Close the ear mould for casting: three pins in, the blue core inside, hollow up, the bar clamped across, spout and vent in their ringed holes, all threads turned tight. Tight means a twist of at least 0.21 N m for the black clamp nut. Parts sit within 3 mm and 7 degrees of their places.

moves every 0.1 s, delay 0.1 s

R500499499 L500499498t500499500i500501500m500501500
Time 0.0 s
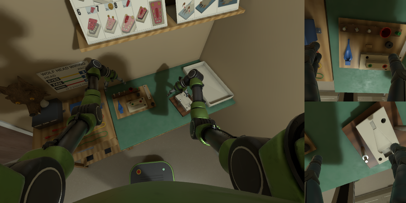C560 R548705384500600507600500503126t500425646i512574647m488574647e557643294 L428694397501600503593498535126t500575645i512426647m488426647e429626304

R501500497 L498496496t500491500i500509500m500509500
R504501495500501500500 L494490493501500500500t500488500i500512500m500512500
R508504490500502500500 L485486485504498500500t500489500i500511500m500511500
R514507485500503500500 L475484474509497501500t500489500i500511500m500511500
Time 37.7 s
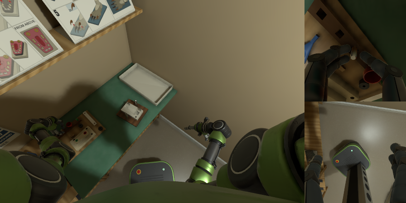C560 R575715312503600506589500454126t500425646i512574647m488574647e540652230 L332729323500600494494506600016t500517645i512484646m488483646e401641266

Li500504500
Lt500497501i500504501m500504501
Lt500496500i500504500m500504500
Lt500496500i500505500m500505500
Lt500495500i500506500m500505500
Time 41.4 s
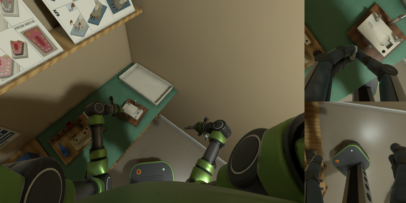C560 R575715312503600506589500454126t500425646i512574647m488574647e540652230 L442695344491595531599505513001t500510645i512492646m488491646e442655240

L573526516473517502500
L554538510482511501500
L532546505
L514544500496502500500
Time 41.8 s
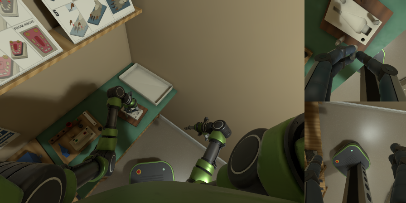C560 R575715312503600506589500454126t500425646i512574647m488574647e539652229 L464702348492600503599508491001t500510645i512492646m488491646e444652262

L504537499
L500523499
L499513499
hold
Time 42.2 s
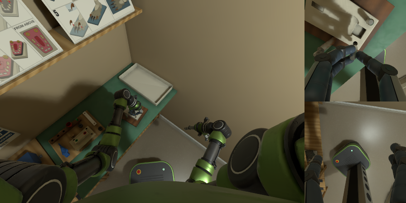C560 R575715312503600506589500454126t500425646i512574647m488574647e539652230 L468715349492600499599508489001t500510645i512492646m488491646e445651266

L500501499
hold
L500499499
hold
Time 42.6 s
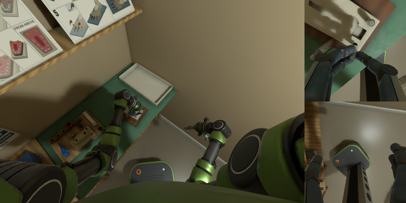C560 R575715312503600506589500454126t500425646i512574647m488574647e539652230 L468716349492600499599508489001t500510645i512492646m488491646e445651266

hold
hold
L499500499
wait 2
L499501499
L499503499501500501500
L499505498502500502500
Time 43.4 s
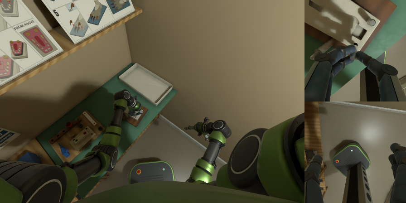C560 R575715312503600506589500454126t500425646i512574647m488574647e539652230 L467716349492600499599508489001t500510645i512492646m488491646e445651266

L499506498
L499507498
L500507499
L500507499
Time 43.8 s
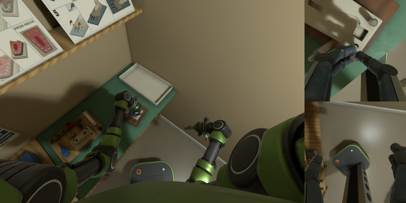C560 R575715312503600506589500454126t500425646i512574647m488574647e539652230 L467719349490599501599510489001t500510645i512492646m488491646e445651265

L500507499
L500507499
L500507499
L500507499
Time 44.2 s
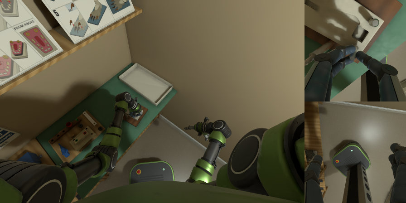C560 R575715312503600506589500454126t500425646i512574647m488574647e539652230 L467721349490599501599510489001t500510645i512492646m488491647e445651265

L500507499
L500507499
L499505499
hold
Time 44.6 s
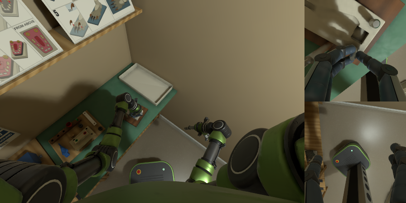C560 R575715312503600506589500454126t500425646i512574647m488574647e539652230 L467723349490599501599510489001t500509645i512492646m488491646e446651266

hold
L500499499
hold
hold
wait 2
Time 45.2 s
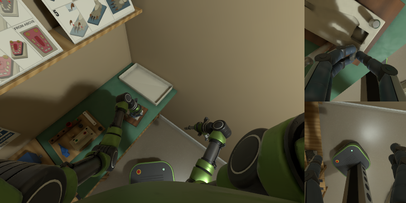C560 R575715312503600506589500454126t500425646i512574647m488574647e539652230 L467723349490599501599510489000t500509645i512493646m488491646e446651266

hold
L499500499
Lt500502500i500497500m500497500
L499499499t500513501i500487501m500487501
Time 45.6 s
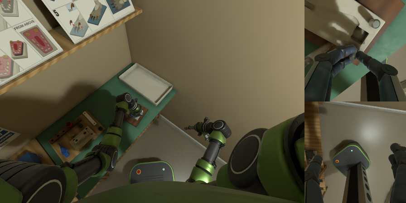C560 R575715312503600506589500454126t500425646i512574647m488574647e539652230 L467723349490599501599510489000t500509645i512492646m488491646e446651266

Lt500519501i500481501m500485500
Lt500518500i500481500m500482500
Lt500511500
Lm500493500
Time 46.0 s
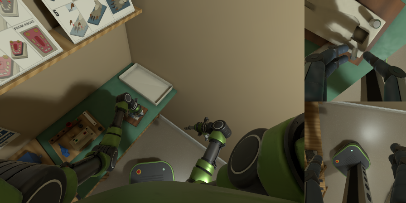C560 R575715312503600506589500454126t500425646i512574647m488574647e539652230 L467723349490599501599510489033t500526646i512476647m488477647e446651266

hold
L500499499
L500492499
L499483498
L497469496504500499500
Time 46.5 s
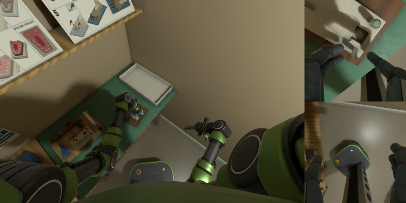C560 R575715312503600506589500454126t500425646i512574647m488574647e539652230 L467723349490599501599510489044t500531646i512470646m488470647e445651266

L493460494510500498500
L485461489521499496500
L477468483531498495500
L463476475534497495500
